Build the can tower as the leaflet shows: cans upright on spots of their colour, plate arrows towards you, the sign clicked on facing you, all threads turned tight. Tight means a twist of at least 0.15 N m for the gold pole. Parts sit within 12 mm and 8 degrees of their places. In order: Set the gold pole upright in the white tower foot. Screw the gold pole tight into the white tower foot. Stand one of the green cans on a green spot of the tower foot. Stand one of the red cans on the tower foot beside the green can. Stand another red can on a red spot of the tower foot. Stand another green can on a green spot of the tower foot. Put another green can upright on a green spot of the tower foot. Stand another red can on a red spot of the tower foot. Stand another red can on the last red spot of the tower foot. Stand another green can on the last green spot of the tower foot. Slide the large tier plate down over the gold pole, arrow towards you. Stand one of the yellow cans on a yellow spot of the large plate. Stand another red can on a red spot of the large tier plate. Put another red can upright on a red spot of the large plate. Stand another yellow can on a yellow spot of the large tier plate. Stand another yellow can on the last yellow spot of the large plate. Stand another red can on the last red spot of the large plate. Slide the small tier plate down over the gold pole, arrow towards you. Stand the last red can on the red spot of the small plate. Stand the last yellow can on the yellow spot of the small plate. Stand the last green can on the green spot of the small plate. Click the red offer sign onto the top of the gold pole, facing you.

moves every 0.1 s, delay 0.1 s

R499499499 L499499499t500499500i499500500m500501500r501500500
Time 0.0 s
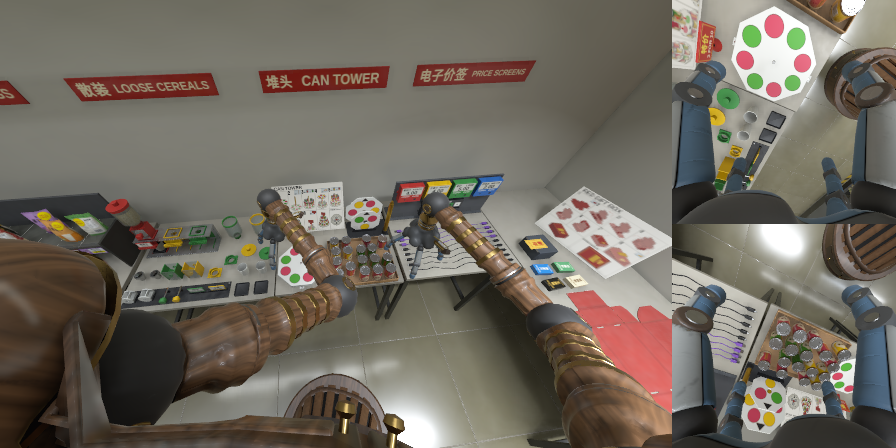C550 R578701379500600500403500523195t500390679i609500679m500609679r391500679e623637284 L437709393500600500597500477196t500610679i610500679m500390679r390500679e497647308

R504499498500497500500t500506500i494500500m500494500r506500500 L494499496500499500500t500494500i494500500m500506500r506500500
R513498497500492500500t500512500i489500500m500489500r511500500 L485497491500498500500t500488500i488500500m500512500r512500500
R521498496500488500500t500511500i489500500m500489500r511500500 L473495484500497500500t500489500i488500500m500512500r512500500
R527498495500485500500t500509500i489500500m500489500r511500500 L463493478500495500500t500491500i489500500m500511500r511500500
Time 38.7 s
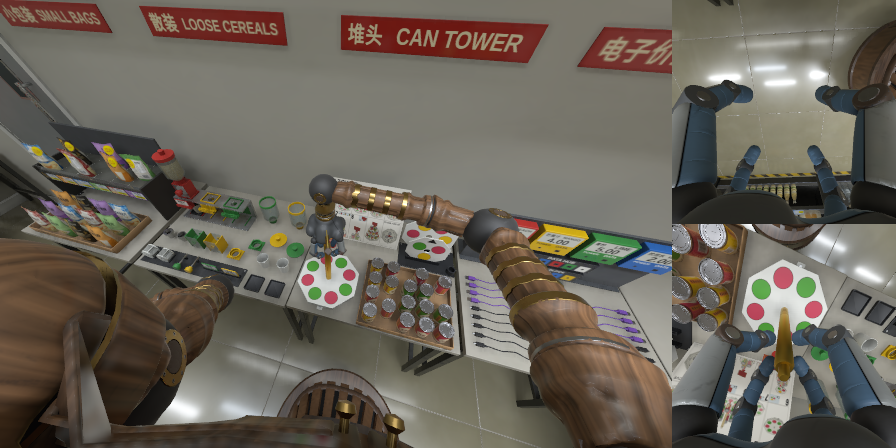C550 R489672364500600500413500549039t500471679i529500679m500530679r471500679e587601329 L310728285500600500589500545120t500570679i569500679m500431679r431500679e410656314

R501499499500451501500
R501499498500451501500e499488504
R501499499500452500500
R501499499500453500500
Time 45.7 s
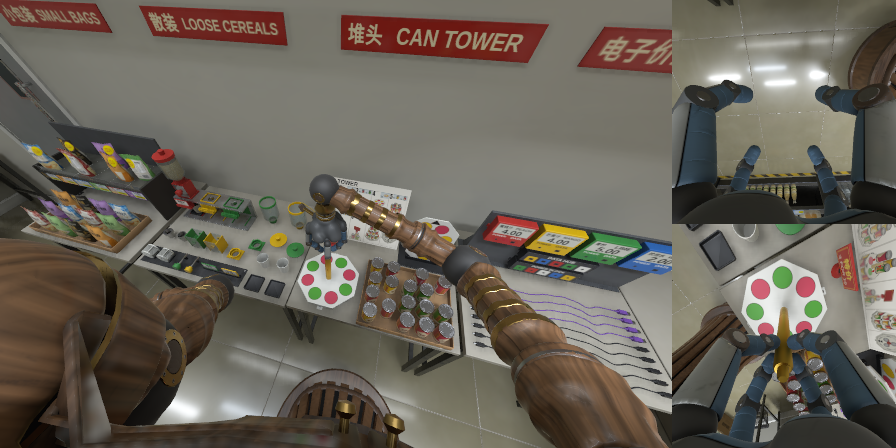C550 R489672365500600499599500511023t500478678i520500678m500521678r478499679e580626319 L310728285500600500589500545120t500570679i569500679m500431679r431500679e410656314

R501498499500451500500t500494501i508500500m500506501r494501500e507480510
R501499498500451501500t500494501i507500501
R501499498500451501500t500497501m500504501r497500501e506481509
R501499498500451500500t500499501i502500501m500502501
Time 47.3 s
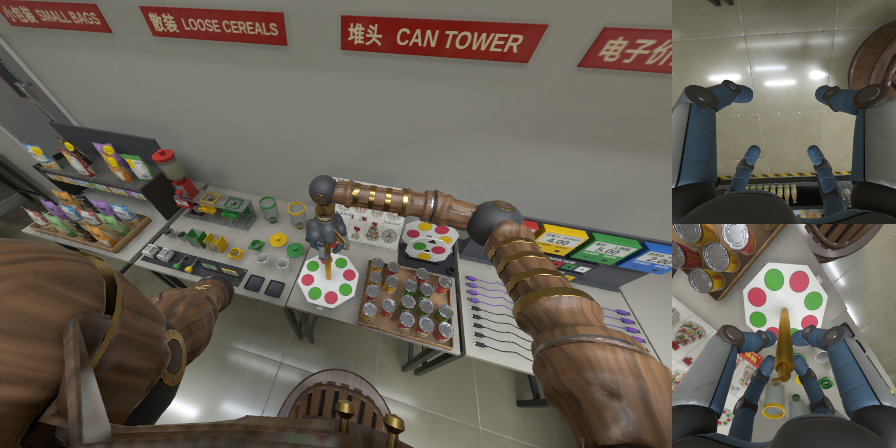C550 R489673365500600500401500511037t500472679i528500678m500528679r471500679e588598330 L310728285500600500589500545120t500570679i569500679m500431679r431500679e410656314

R501499498500452500500
R501499499500452500500e498487504
R501499499500453500500
R500498499500454500500
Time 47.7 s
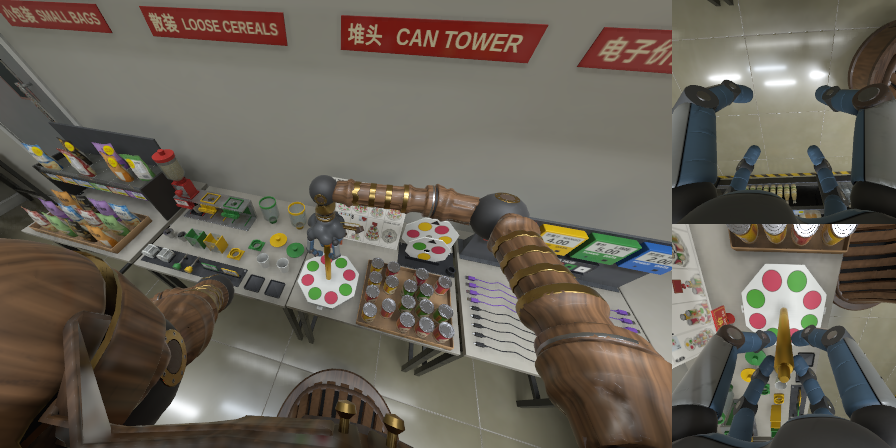C550 R489672365500600500425500434037t500472679i528500678m500528679r471500679e588591331 L310728284500600500589500545120t500570679i569500679m500431679r431500679e410656314

R501500498500454500500e497491503
R501499499500453500500
R501498499500453501500
R501499498500463501500e498492502
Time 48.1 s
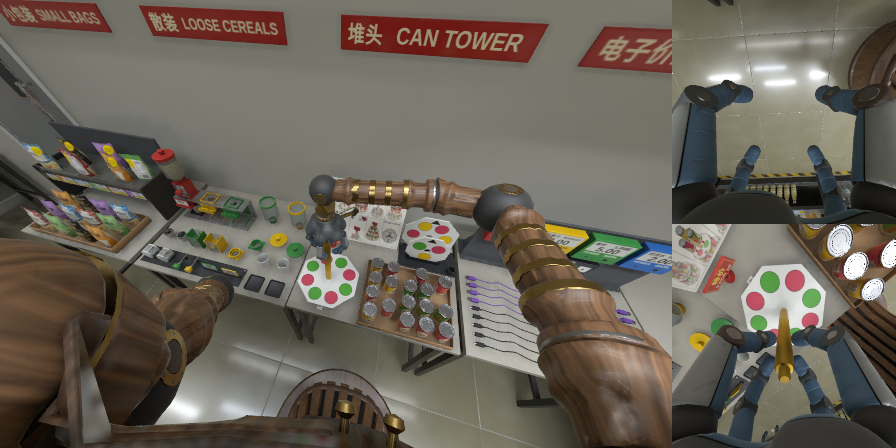C550 R489672364500600500487500401037t500472679i528500678m500528679r471500679e588588332 L310727285500600500589500545120t500570679i569500679m500431679r431500679e410656314

R501499498500481500500
hold
R501500499
hold
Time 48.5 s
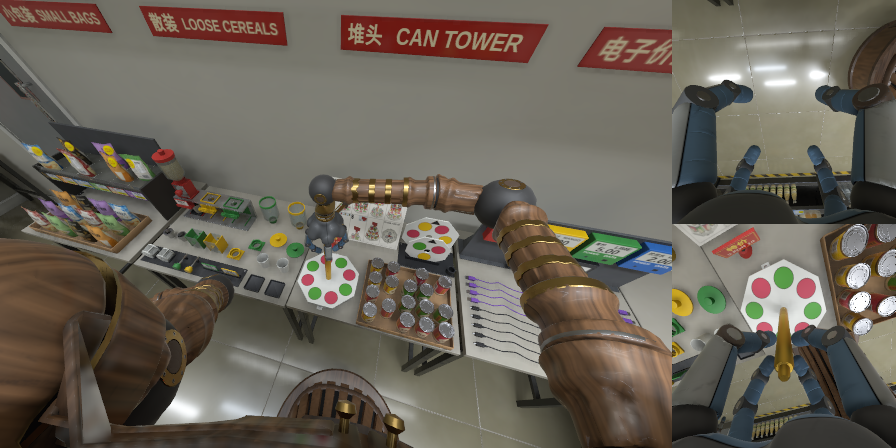C550 R489672364500600500513500401037t500472679i528500678m500528679r471500679e588586333 L310728285500600500589500545120t500570679i569500679m500431679r431500679e410656314

Rt500505500i496500500m500495500r505500500
R501499498500501500500t500510500i490500500m500490500r511500500
Rt500506497i492500496m500491496r509500496
Rt500501500i499500500m500499500r502500499
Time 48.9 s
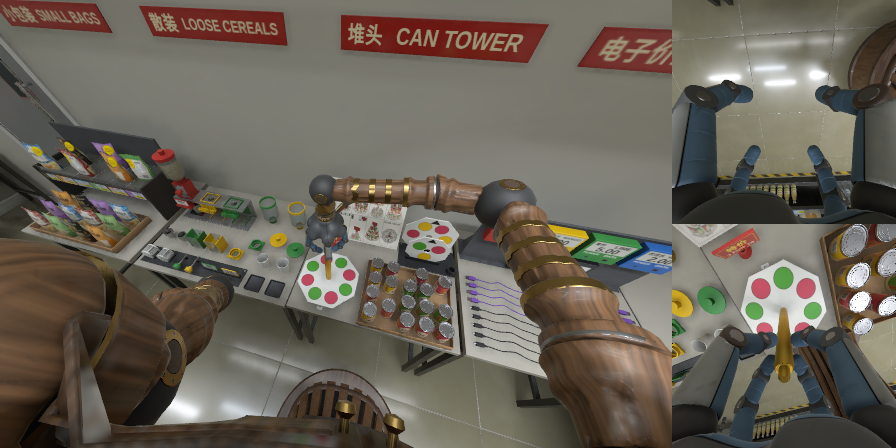C550 R489672364500600500512500401024t500478679i523500679m500522679r477500679e588586333 L310728285500600500589500545120t500570679i569500679m500431679r431500679e410656314

R501499499500502500500t500499500i501500501m499500500r501500500
R501498499500506500500t500511496i486500494m499485493r516500493
R501499499500517500500t500522488i470500482m500469481r531500481
R501499499501533500500t500525484i466500476m500465475r536500474
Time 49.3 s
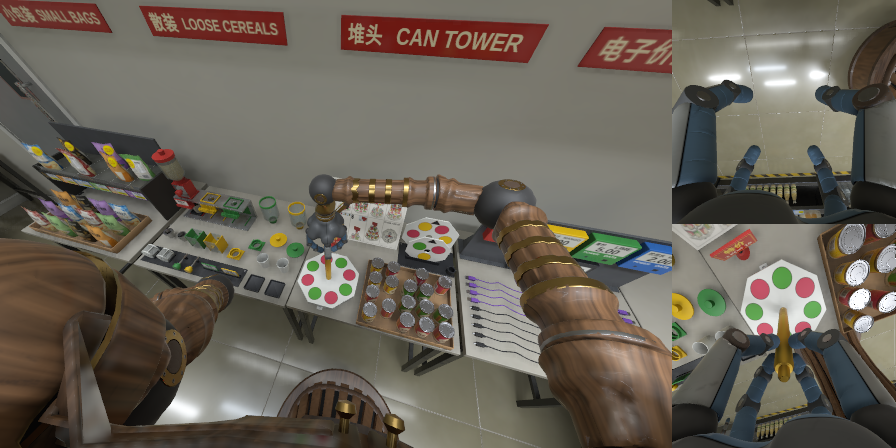C550 R489672364500600499507499400021t500479678i521500678m500520678r479500678e588586333 L310728285500600500589500545120t500570679i569500679m500431679r431500679e410656314

R501499499501544500500t500521486i471501480m499469479r532500478e500509498
R501499499500548500500t500523485i468501477m499466476r534499476
R501498499500549500500t500525483i464501474m498463472r538499472e497509499
R501498499500548500500
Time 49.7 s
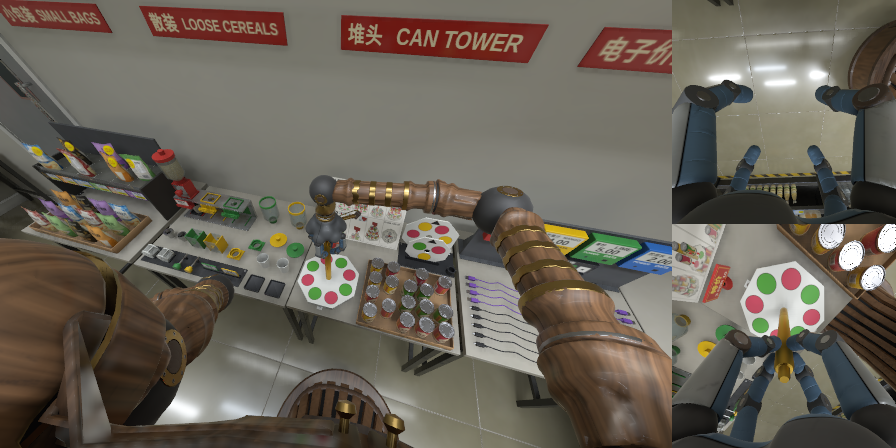C550 R489673364500600500450500414018t500481677i519499677m501519677r481500677e588591332 L310728285500600500589500545120t500570679i569500679m500431679r431500679e410656314

R501498499500548500500
R501498499501548500500e498509498
R501498499501548499500
R501498499500548499500
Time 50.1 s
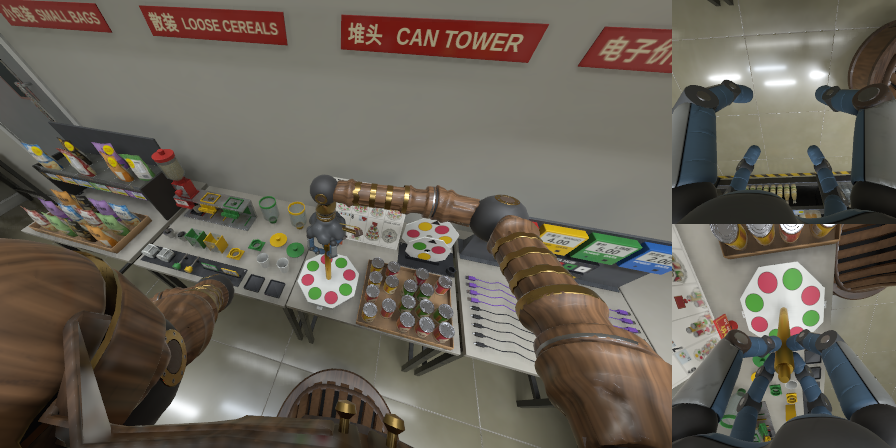C550 R489673364500600500402500479018t500482677i519499677m501519677r481500677e588596330 L310728285500600500589500545120t500570679i569500679m500431679r431500679e410656314

R501498499500549500500e496511498
R501498499500549500500
R501498499500548500500
R501498499501548500500e496512497
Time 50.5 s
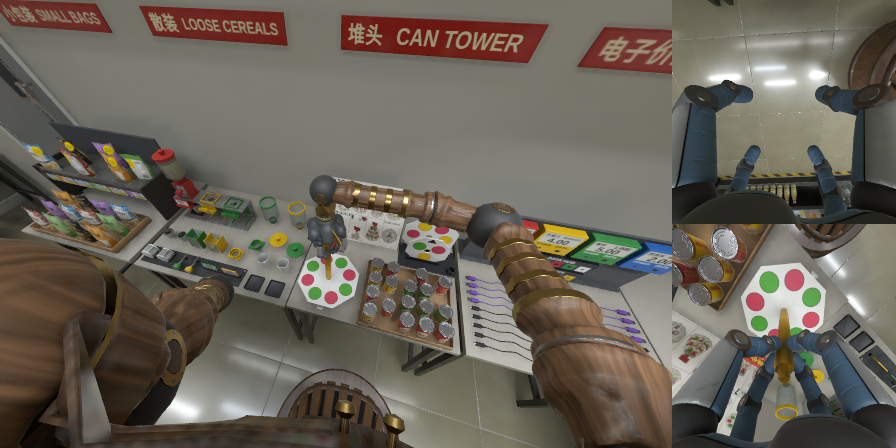C550 R489673364500600499409500542018t500481677i519499677m501519677r481500677e588601329 L310728284500600500589500545120t500570679i569500679m500431679r431500679e410656314

R501498499501548500500
R501498499500548500500e495512497
R501498499500548500500i464503474m496463473
R500498499500548499500m494463473r536496473
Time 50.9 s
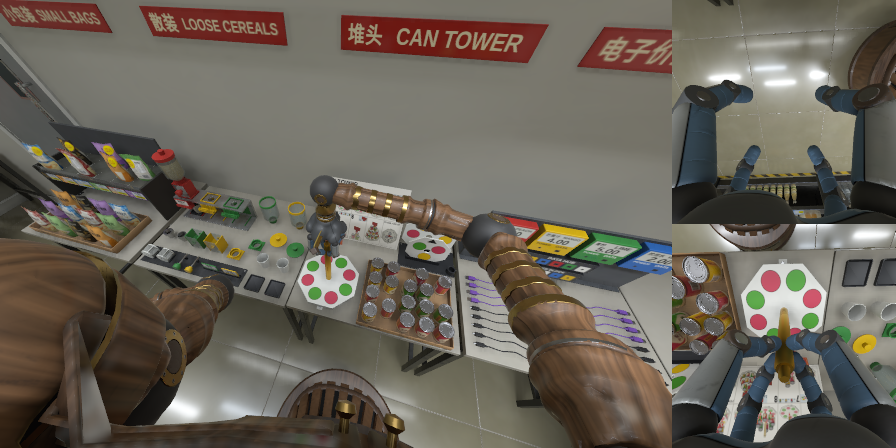C550 R489673364500600500461500592018t500481677i519498677m503519677r482502677e587607327 L310728285500600500589500545120t500570679i569500679m500431679r431500679e410656314

R500498499500549500500t500523485i467506477m492467476r532495477e493515495
R500498499501538500500t500525483i464507473m491463473r535494474
R500498499501519500500i464510473m488464473r535491474
Ri465512474m486464473r534488474
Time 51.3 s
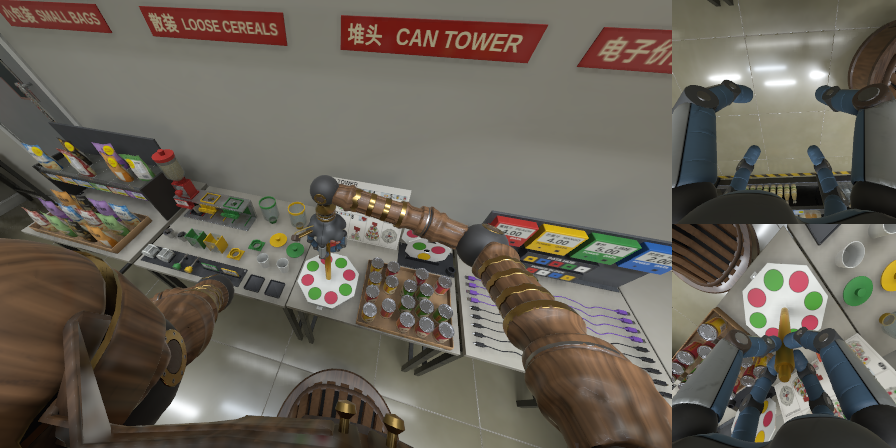C550 R489673364500600499526501597016t500482677i519494677m508518676r483506677e586613324 L310728285500600500589500545120t500570679i569500679m500431679r431500679e410656314

Rt501525483i465514474m484464473r534486474
hold
Rt500513492i480505488m493479487r519495488
Rt500501500i499500500m500499500r501500500
Rt500499500i501500500m500501500r499500500
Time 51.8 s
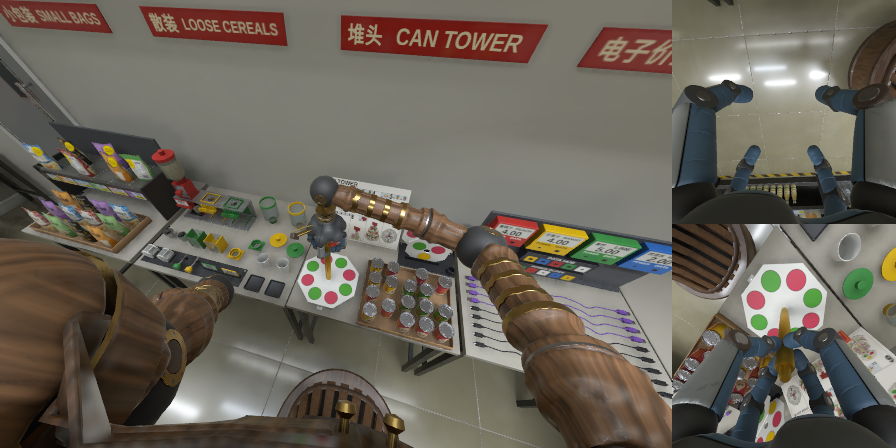C550 R489673364500600500530500595016t500482677i519493677m508518676r484507676e585614324 L310728285500600500589500545120t500570679i569500679m500431679r431500679e410656314

Rt500499500i501501500m500502500r499500500
R500493499t500499499i502501499m499502499r499500499
R500482499t500498499i502501500m499502500r498499499
R501472499t500491500i510504501m496510501r489496500e498484508
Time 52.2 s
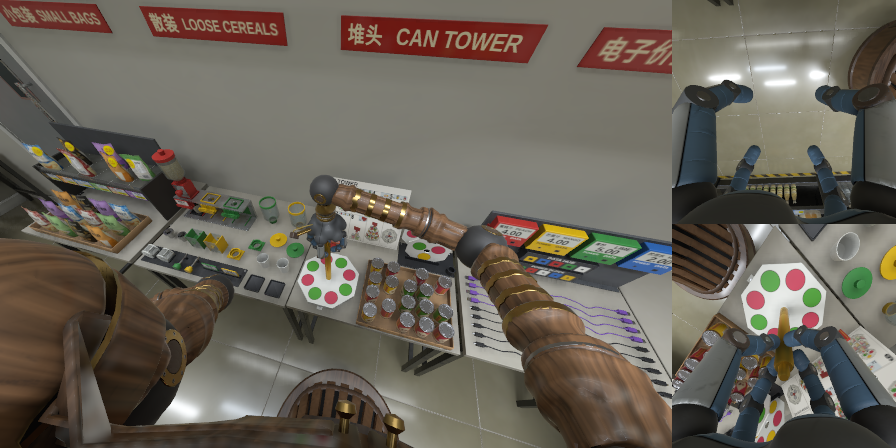C550 R489672365500600500531500595022t500478678i521493677m509520677r481507677e585614324 L310728285500600500589500545120t500570679i569500679m500431679r431500679e410656314

R501465498t500483500i516505502m494516502r480495501e501469513
R505466495500499500500t500480501i520505502m494520502r477494502e506468511
R513473490500497500500t500484501i517503501m496518502r482497502e513475505
R525484483499495500500m497512501r490498501e526475500
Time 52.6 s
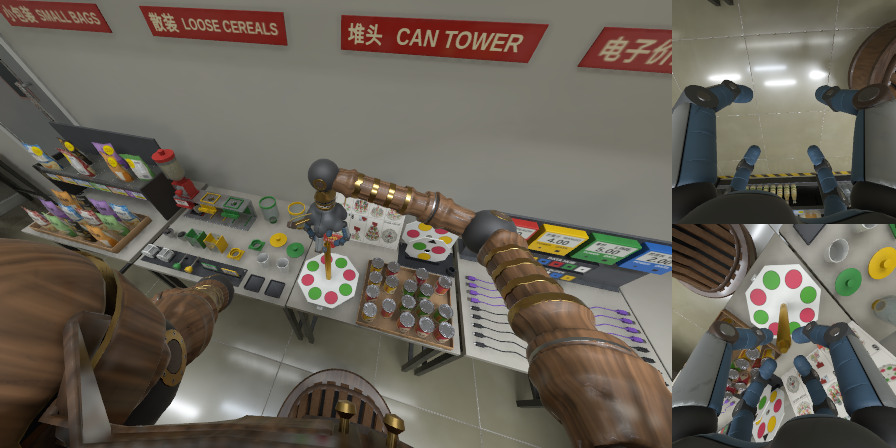C550 R490658364500600500530500595052t500462678i535497678m503534678r464502678e588603328 L310728285500600500589500545120t500570679i569500679m500431679r431500679e410656314

R538493476499493500500i505501500e538484492
R546504473499491500500i502501500e544499483
R548515475499490500500i501501500e545509477
R548522479499490500500m500501500e544512473
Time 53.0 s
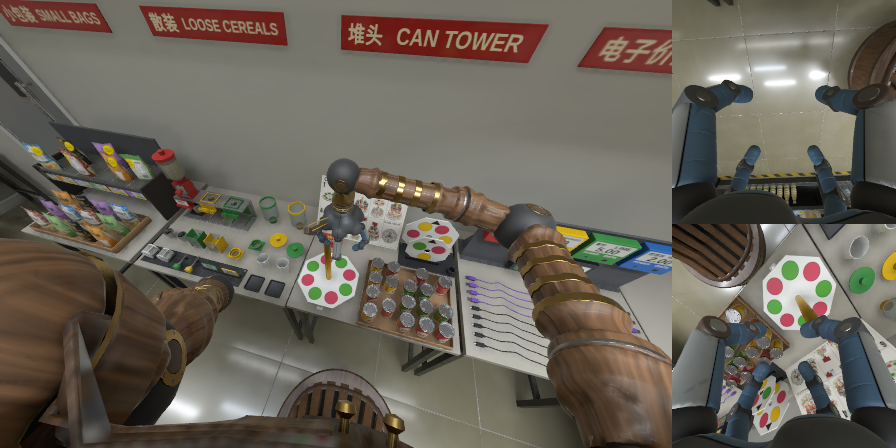C550 R507656354500600501518500598072t500454679i546499679m500546679r454500679e609598321 L310728285500600500589500545120t500570679i569500679m500431679r431500679e410656314

R547526482499490500500e540513471
R546528484499490499500e538512470
R545528484500490499500e536510469
R545528484500491500500e536509466
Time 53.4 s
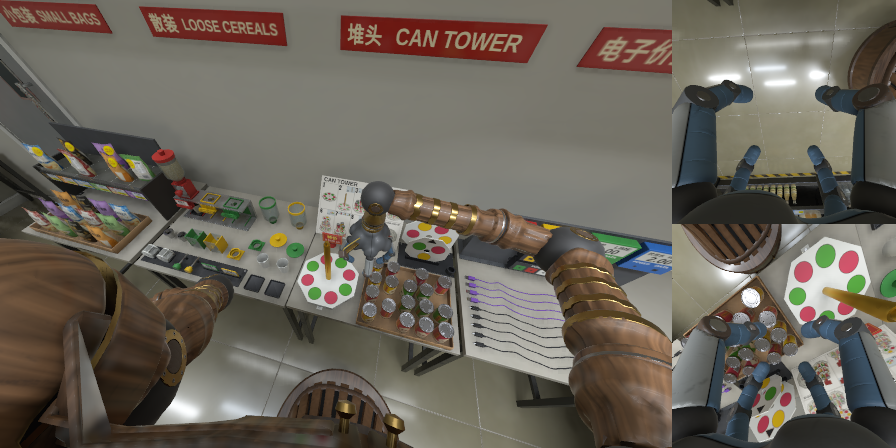C550 R527668347500600500503500600073t500453679i546500679m500546679r454500679e627604307 L310728285500600500589500545120t500570679i569500679m500431679r431500679e409656314

R546528484500491500500e535507464
R546529484499490500500e532504464
R545529484499490500500e529506463
R545529485500491499500e526512459
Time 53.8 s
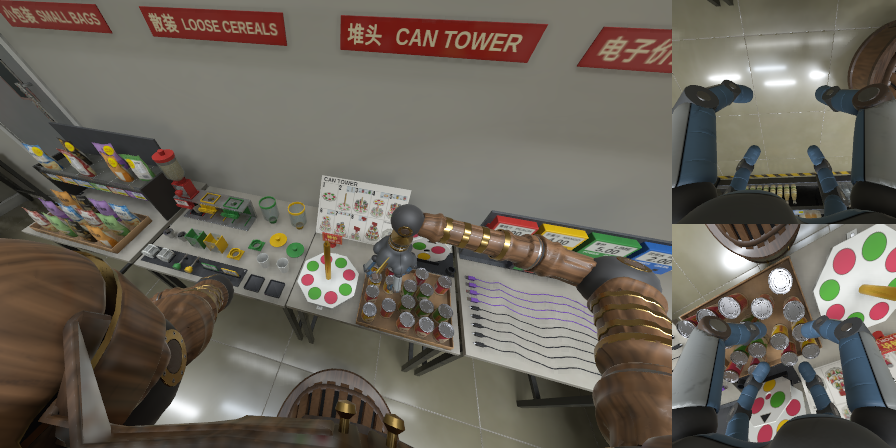C550 R544679341499600500490500599073t500453679i546500679m500546679r454500679e638606295 L310728285500600500589500545120t500570679i569500679m500431679r431500679e409656314

R545529485500491499500e524509460
R544529485500490500500e523501462
R545529485500490500500e522496464
R544528485500491500500e518495467
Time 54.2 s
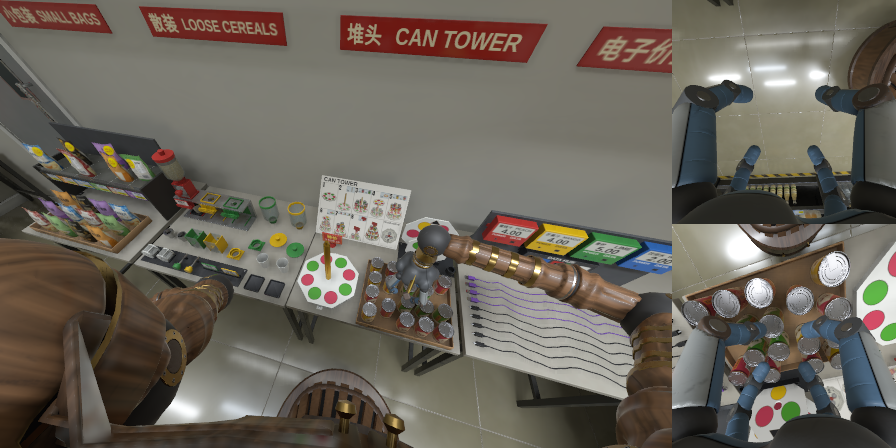C550 R564692335500600500475500597073t500453679i546500679m500546679r454500679e650608277 L310728285500600500589500545120t500570679i569500679m500431679r431500679e409656314

R541527486500492500500e516495469
R535523488500493499500
R526516492500495499500
R514509495500497500500
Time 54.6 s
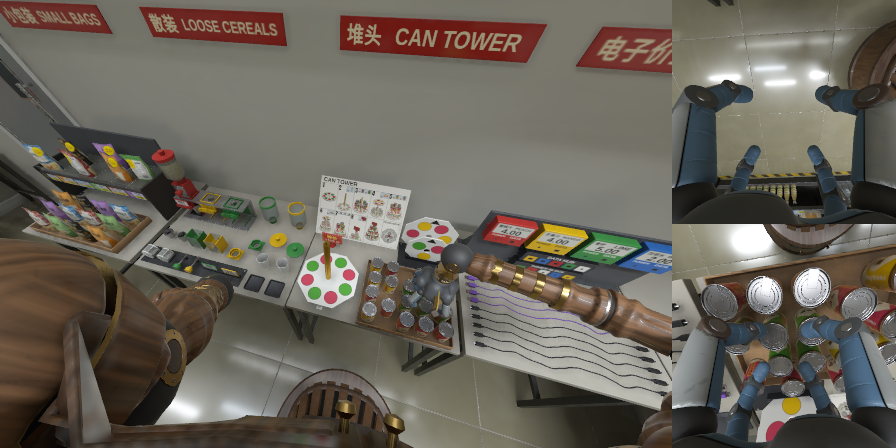C550 R583705329500600500462500592073t500453679i546500679m500546679r454500679e657606261 L310727285500600500589500545120t500570679i569500679m500431679r431500679e409656314

R506503497
hold
hold
hold
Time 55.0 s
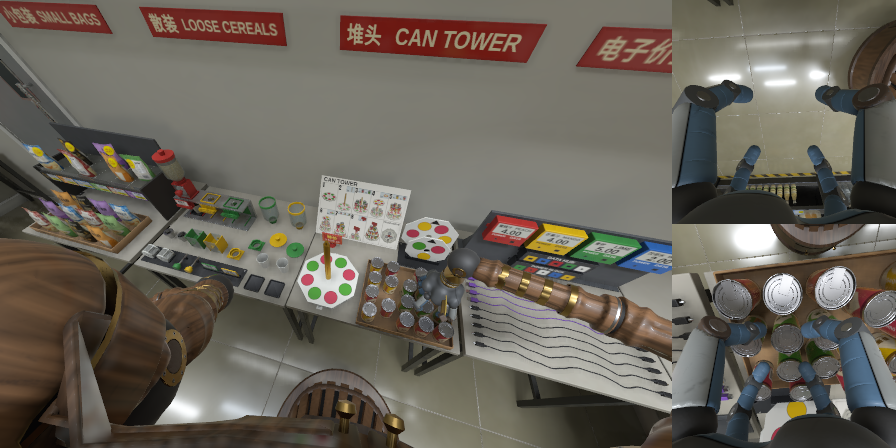C550 R585707328500600500460500592073t500453679i546500679m500546679r454500679e658606260 L310728285500600500589500545120t500570679i569500679m500431679r431500679e409656314

hold
hold
R499500499
hold
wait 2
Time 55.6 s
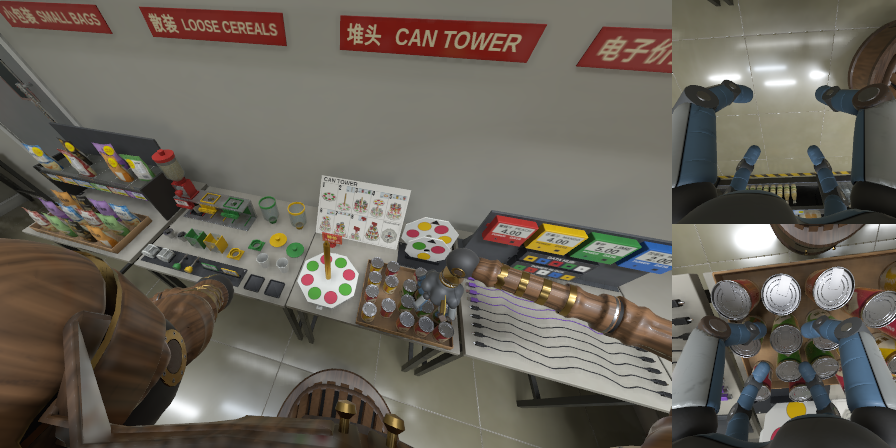C550 R585707328500600500460500592073t500453679i546500679m500546679r454500679e658606260 L310728285500600500589500545120t500570679i569500679m500431679r431500679e409656314

R498501498
R496502496
hold
hold
R500500499
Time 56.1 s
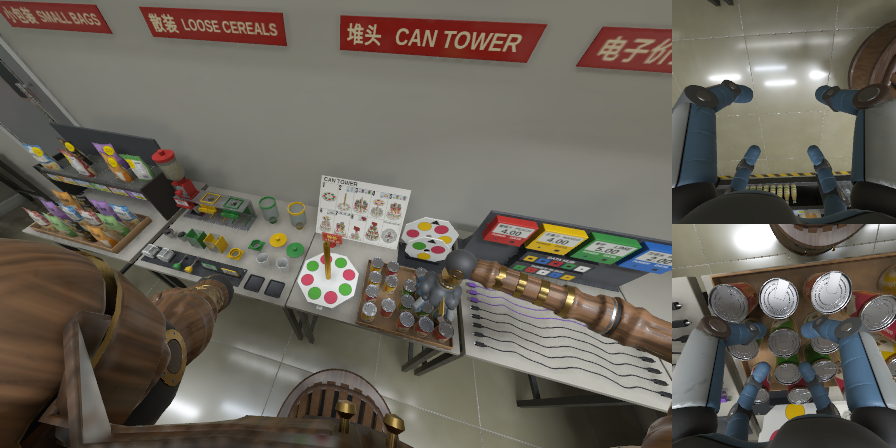C550 R584708327500600500460500592073t500453679i546500679m500546679r454500679e658607260 L310728285500600500589500545120t500570679i569500679m500431679r431500679e409656314

hold
R500501499t500503500i497500500m500496500r503500500
R501505499t500509500i492500500m500491500r508500500
R501510499t500512500i488500500m500487500r512500500
R500513499t500505500i495500500m500496500r505500500
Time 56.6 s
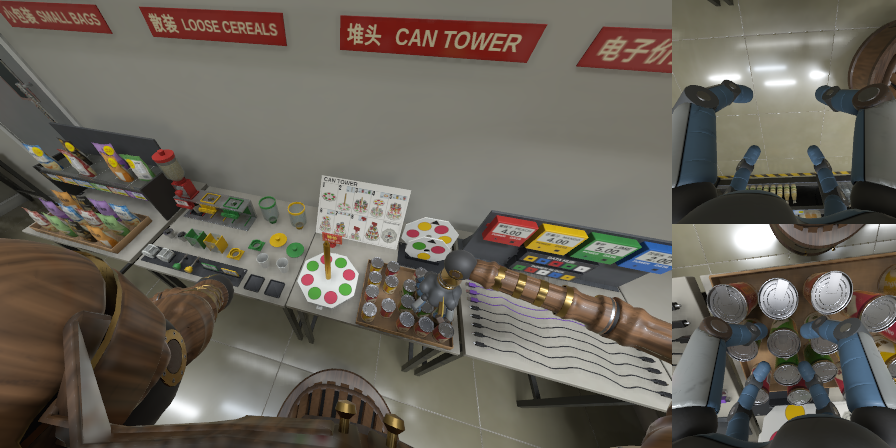C550 R584709327500600500460500592066t500457679i543500679m500543679r457500679e657608260 L310728285500600500589500545120t500570679i569500679m500431679r431500679e409656314

R500513499t500506498i491500497m500490497r509500497
R500508499t500502500i498500500m500497500r502500500
Rt500503499i495500499m500494498r505500499
Rt500510496i486500494m500486494r514500494
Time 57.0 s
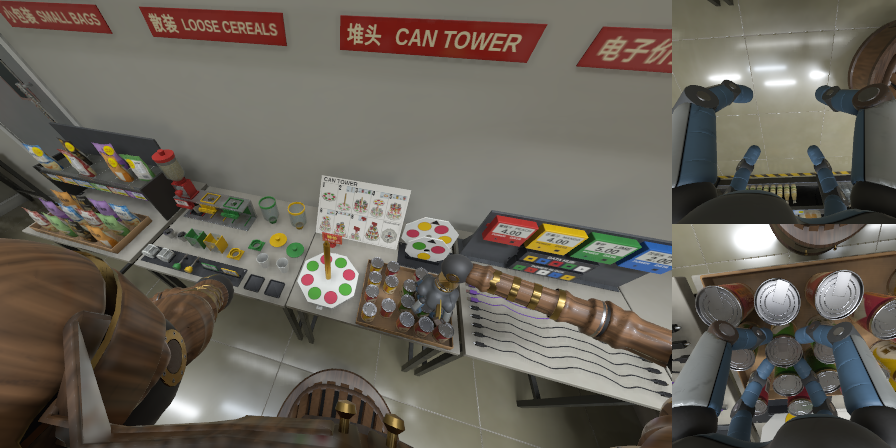C550 R583714327500600500460500592049t500465678i535500678m500534678r466500678e656610260 L310728285500600500589500545120t500570679i569500679m500431679r431500679e409656314

Rt500517492i475500488m500476488r525500488
Rt500519491i473500486m500474486r526500486
R501498499i474500487
R501489499i475500487
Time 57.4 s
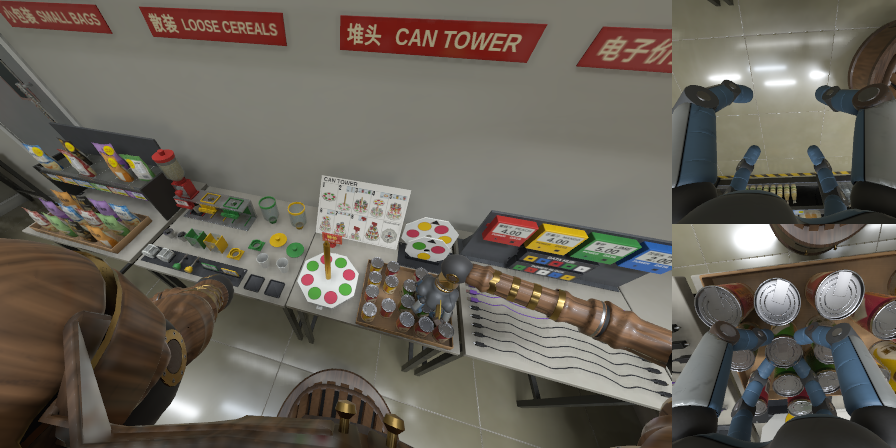C550 R584714327500600500460500592045t500467678i533500677m500532677r468500677e656610260 L310728285500600500589500545120t500570679i569500679m500431679r431500679e409656314

R500477499
R499463500e506480505
R496452502e507475508
R491449507e503476515
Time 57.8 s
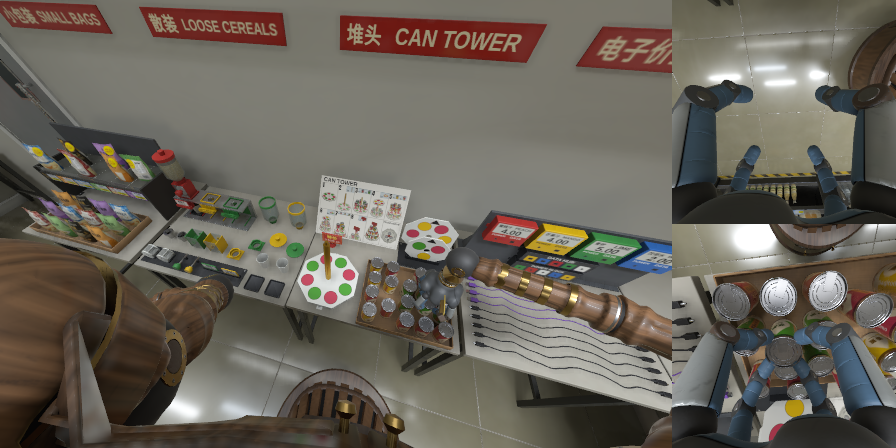C550 R583702328500600500460500592045t500467678i533500677m500532677r468500677e658606260 L310728285500600500589500545120t500570679i569500679m500431679r431500679e409656314

R484452512e498480523
R474461520500501500500e489488535
R466473527e481496544
R460486531500501500500e474502549
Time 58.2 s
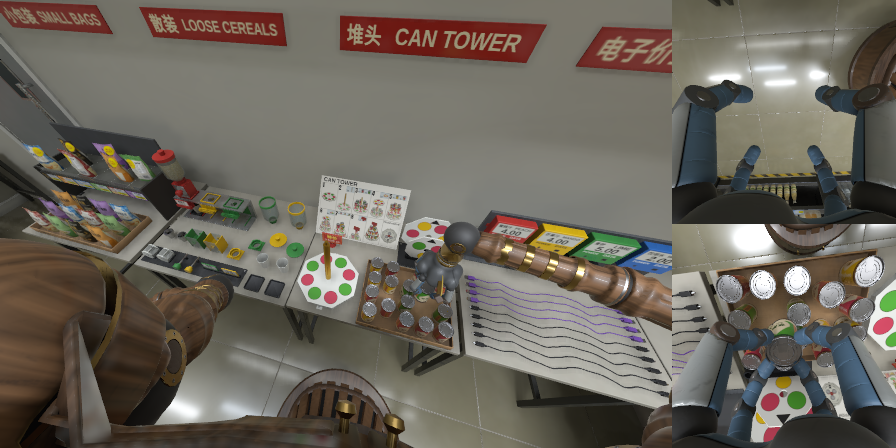C550 R572682337500600500461500592045t500467678i533500677m500532677r468500677e655597275 L310727285500600500589500545120t500570679i569500679m500431679r431500679e409656314

R457495532500501500500e469506549
R456500531500502500500e466508546
R457502531e464508543
R457502530501501500500e463507540
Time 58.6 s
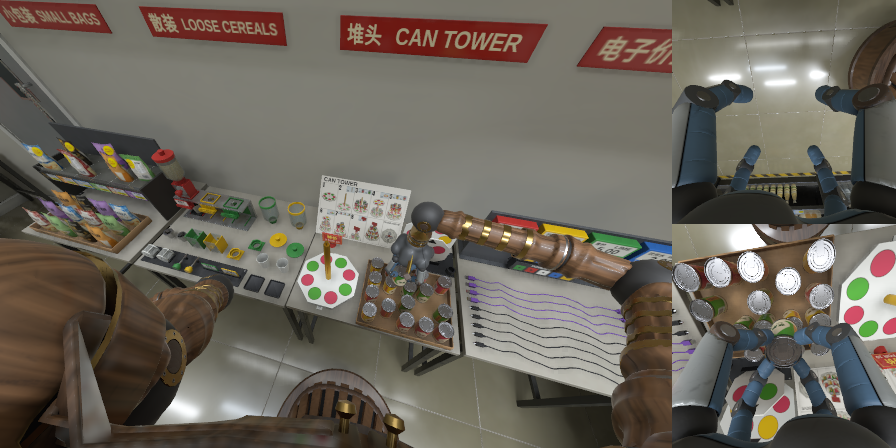C550 R553682351500600499463501593045t500467678i533500677m500532677r468500677e640600295 L310728285500600500589500545120t500570679i569500679m500431679r431500679e409656314

R456501529501501501500e461507537
R455500529501501501500e460504535
R456500530501501500500e458502534
R456499530e456501532
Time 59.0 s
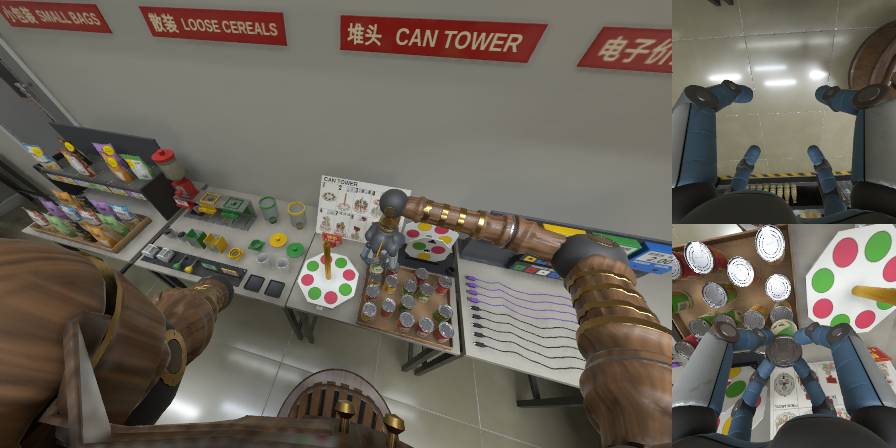C550 R536683363500600499465501593045t500467678i533500677m500532677r468500677e627601308 L310728285500600500589500545120t500570679i569500679m500431679r431500679e409656314

R456500529501501501500e455500529
R456501529e454499526
R456502529i475499487m501475487r525499487e451500524
R455504529e449499522
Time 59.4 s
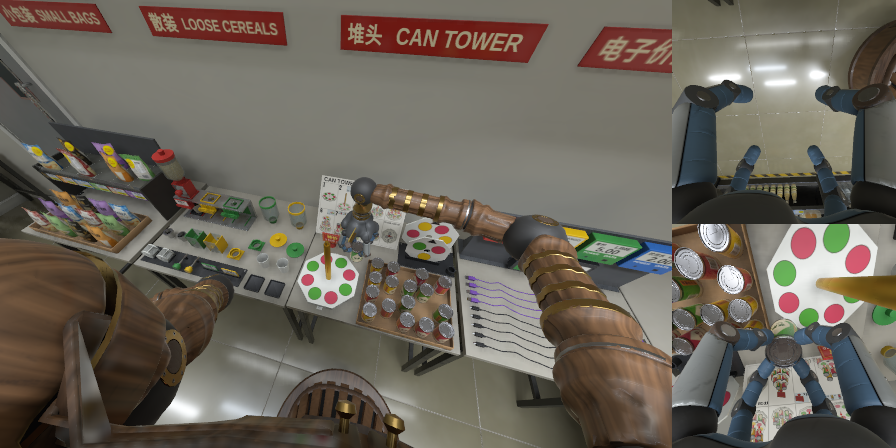C550 R516683376500600498466502594045t500467678i533500677m500532677r468500677e607601321 L310728285500600500589500545120t500570679i569500679m500431679r431500679e409656314

R455507527502499500500
R454510524
R454513520
R454517515502498501500e445504508
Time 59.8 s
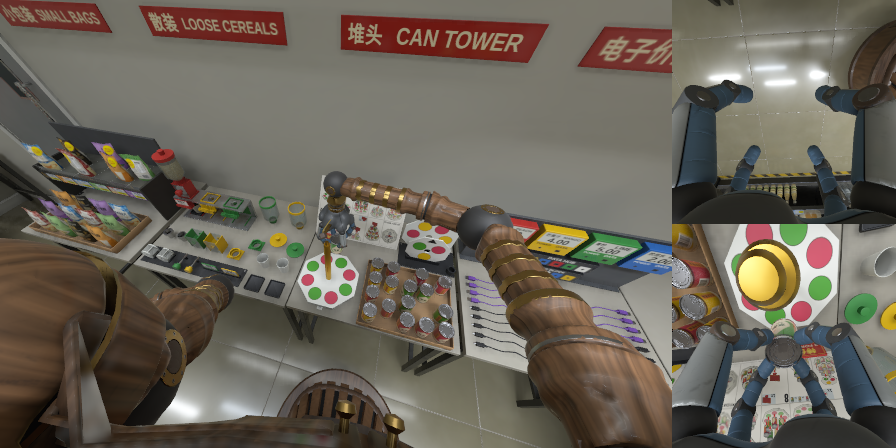C550 R495688387500600498465502594045t500467678i533500677m500532677r468500677e584602329 L310728284500600500589500545120t500570679i569500679m500431679r431500679e410656313

R455520507e447505505
R460524493502498500500e458510499
R468527481502497500500e471514496
R479528474e486516494
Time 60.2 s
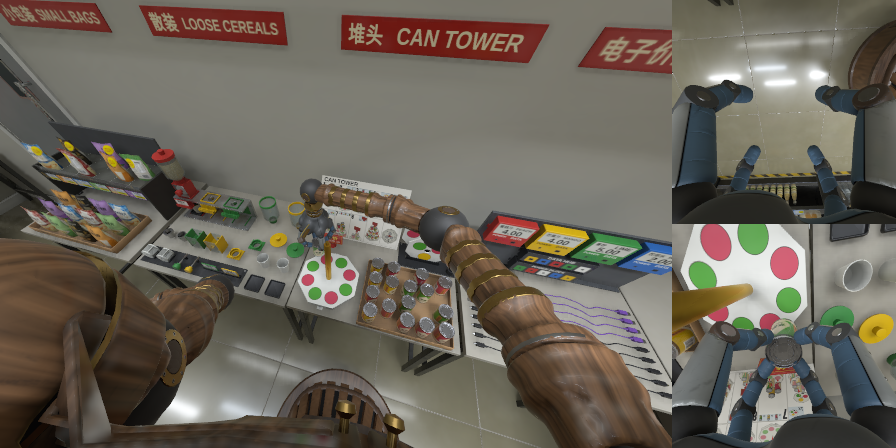C550 R476698388501600499462501593045t500467678i533500677m500532677r468500677e562605331 L311728284500600500589500545120t500570679i569500679m500431679r431500679e410656313

R488527473501498501500e494517493
R495522482e496514494
R500518491e494510496
R501509497
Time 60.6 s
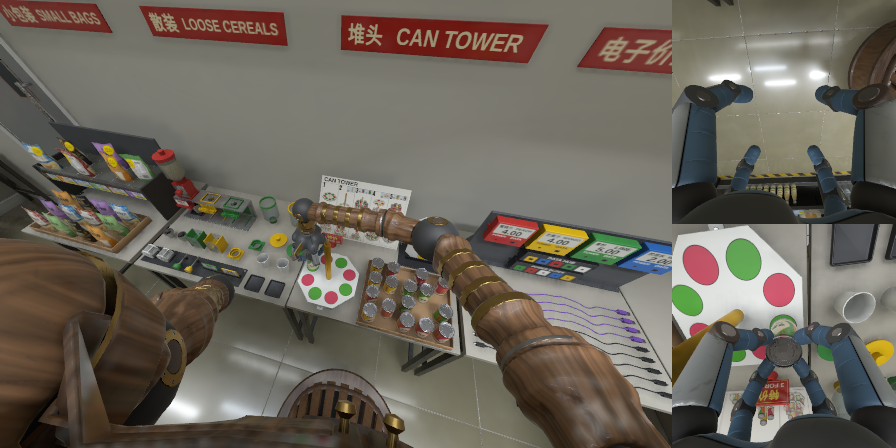C550 R471709380500600500460500592045t500467678i533500677m500532677r468500677e559611329 L310728285500600500589500545120t500570679i569500679m500431679r431500679e410656314

hold
Ri475498487m501476488
hold
R501502499t500514494i481499491m501482492r519500491
Rt500505498i493500497m500494497r507500497
Rt500499500i501500500m500501500r499500500
Rt500499500i501500500m500501500r499500500
R501500499t500498500i501500500m500501500r499500500
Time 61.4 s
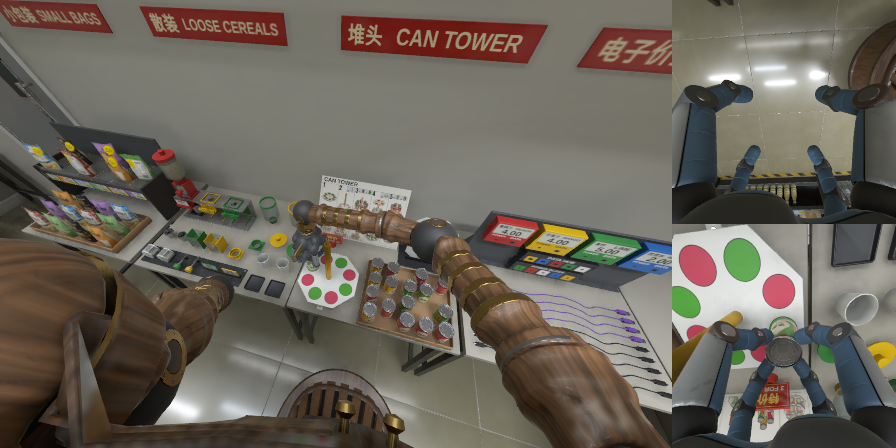C550 R471710380500600500460500592047t500466678i534500677m500533677r467500677e558612329 L310728285500600500589500545120t500570679i569500679m500431679r431500679e410656314

R501492499t500498500i502500500m500502500r498500500
R501481502t500494500i506500500m500507500r494500500
R503473512500501500500t500491501i510500501m500511501r489500501
R506470523500502500500m500510501
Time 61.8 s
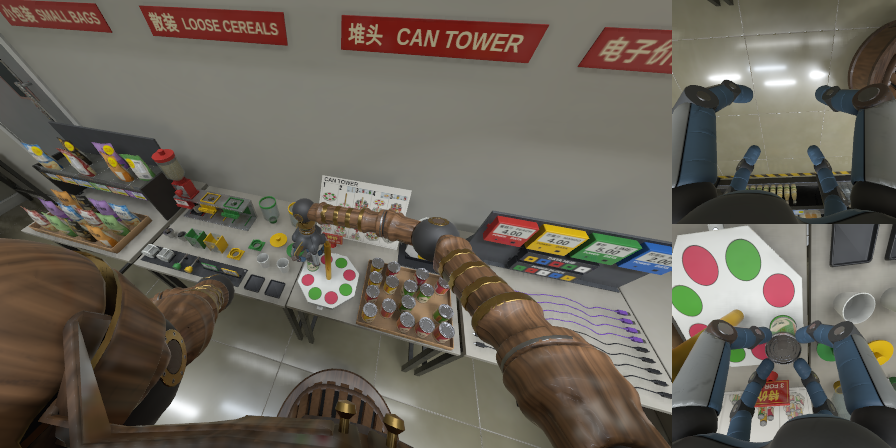C550 R471706381500600500460500592057t500461678i538500678m500537678r462500678e559610329 L310728284500600500589500545120t500570679i569500679m500431679r431500679e410656314

R513470528500502500500t500495500i506500501e497482507
R522472527500502500500t500498500e505482507
R535474517e523486504
R544478504m500501500e538491501
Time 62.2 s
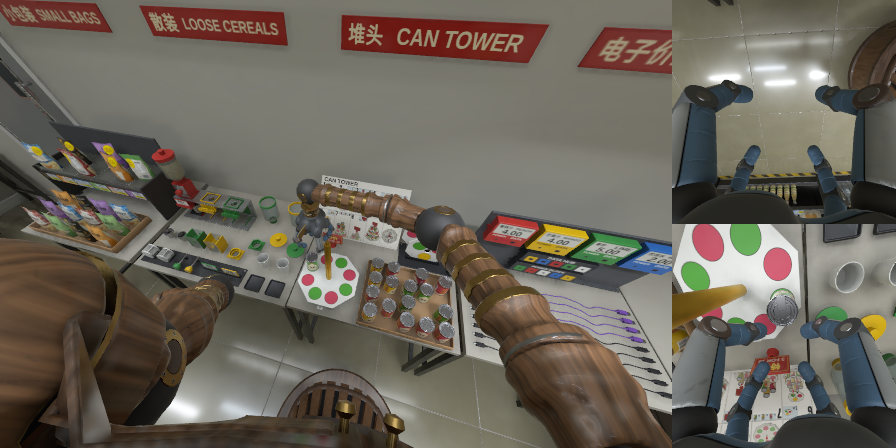C550 R477694391500600500463500593071t500454679i545500679m500545679r454500679e561604332 L311728284500600500589500545120t500570679i569500679m500431679r431500679e410656314

R549482493e547495497
R550487485e548499493
R549492480e549500489
R547496475499501500500i501500500e547503486
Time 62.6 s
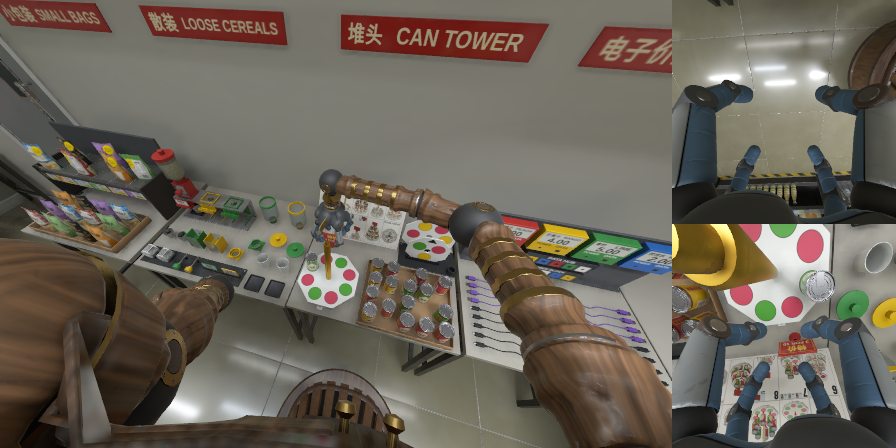C550 R496687390500600500463499593072t500454679i545500679m500546679r454500679e582601330 L310727284500600500589500545120t500570679i569500679m500431679r431500679e410656313

R545500471e546505483
R543503468e544506480
R542506466e542507478
R541508465e540507476
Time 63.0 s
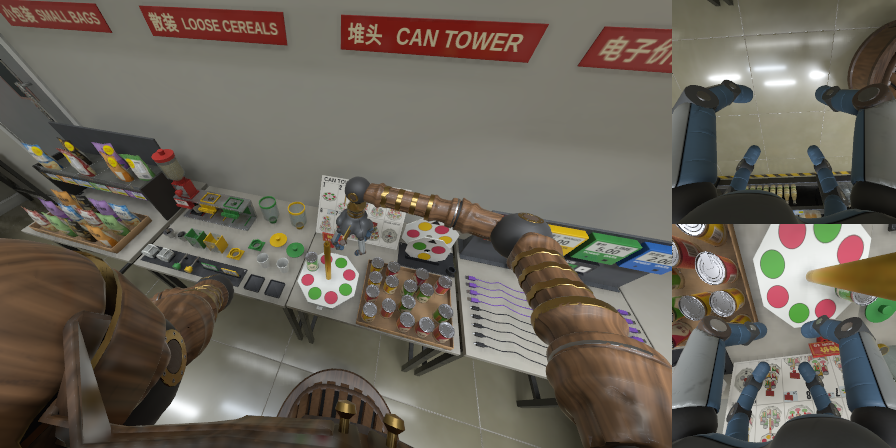C550 R518687377499600500464499593073t500454679i546500679m500546679r454500679e609603319 L310728284500600500589500545120t500570679i569500679m500431679r431500679e409656314

R540509464e538507474
R539509464e537506472
R539509464e536505470
R539509463e535504468
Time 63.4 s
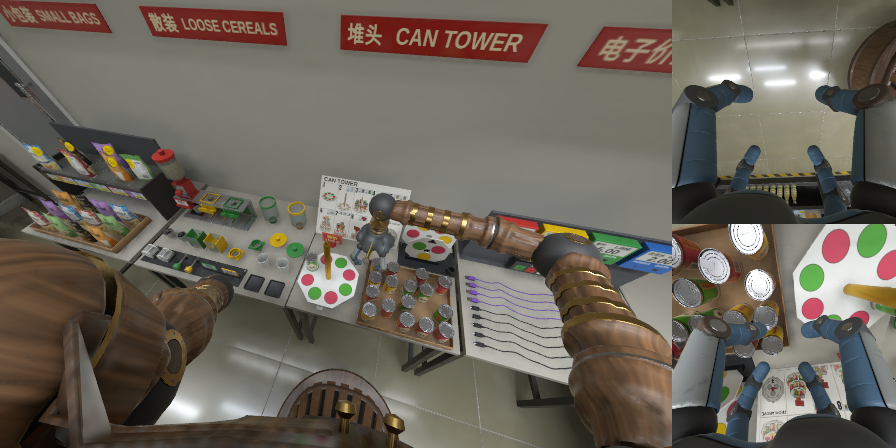C550 R534690363499600500464499593073t500454679i546500679m500546679r454500679e623605310 L310727285500600500589500545120t500570679i569500679m500431679r431500679e409656314

R539509464500499499500e534502467
R539509464500498499500e532500466
R539508464499498500500e531498464
R539508464e530497462
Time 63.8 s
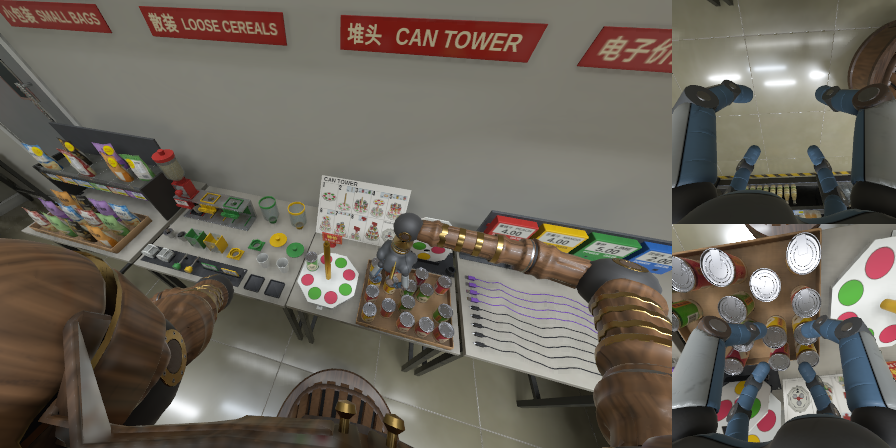C550 R552695346500600501462499592073t500454679i546500679m500546679r454500679e642606290 L310728285500600500589500545120t500570679i569500679m500431679r431500679e409656314

R540508464499498500500
R539508464
R539508464499498499500
R539509464499498499500e523490458
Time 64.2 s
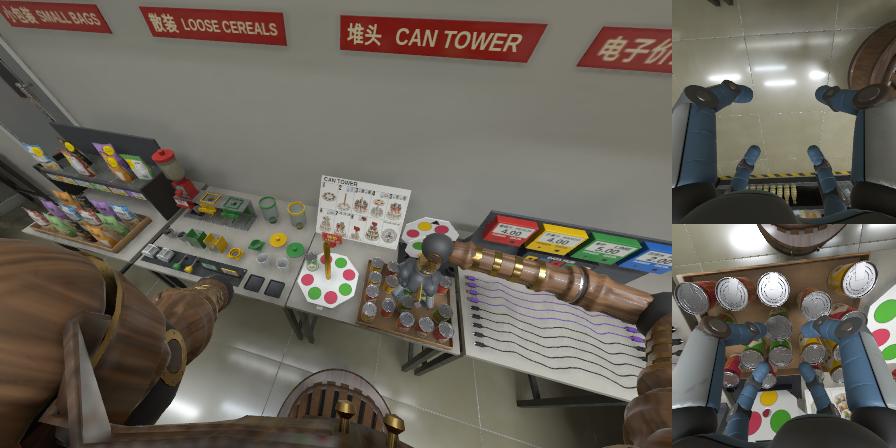C550 R567698332499600500460499592073t500454679i546500679m500546679r454500679e652605275 L310728285500600500589500545120t500570679i569500679m500431679r431500679e409656314

R539510465500498500500e521487457
R539511465
R537512467499498500500
R532512471
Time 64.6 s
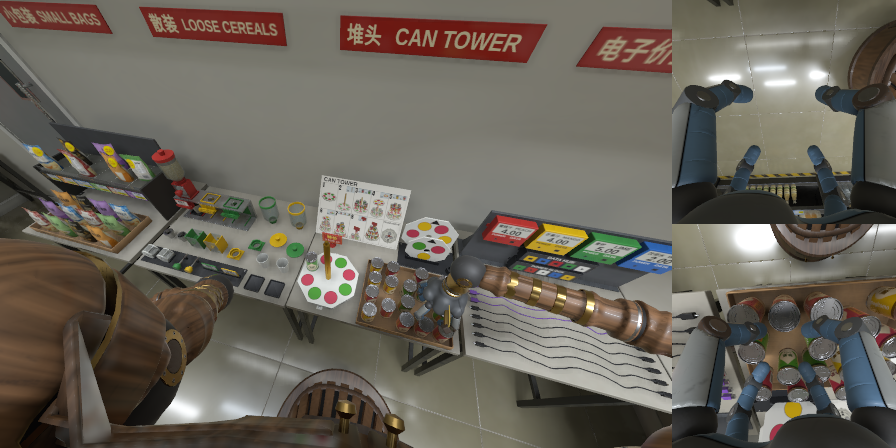C550 R586703316500600501457499590073t500454679i546500679m500546679r454500679e663599250 L310728285500600500589500545120t500570679i569500679m500431679r431500679e409656314

R524510478
R516507485500499499500
R508503492
hold
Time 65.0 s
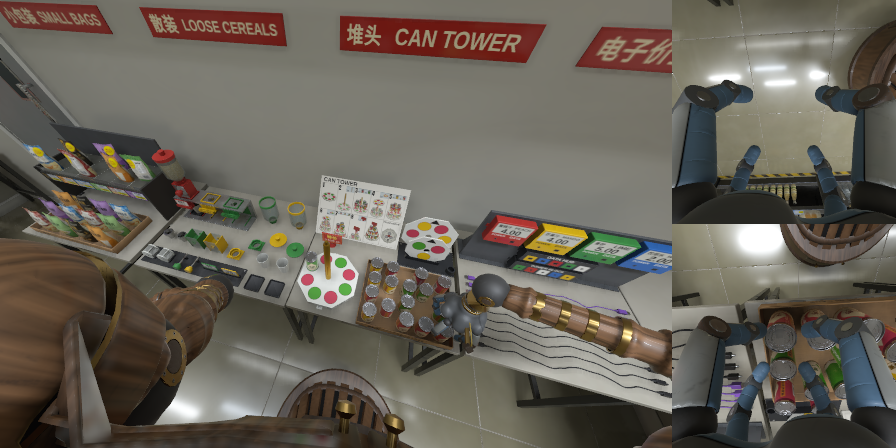C550 R595707308500600500455500589073t500454679i546500679m500546679r454500679e665597241 L310727285500600500589500545120t500570679i569500679m500431679r431500679e409656315

R500499499
hold
R500501499t500503500i498500500m500498500r502500500
R499507498t500508500i492500500m500492500r508500500
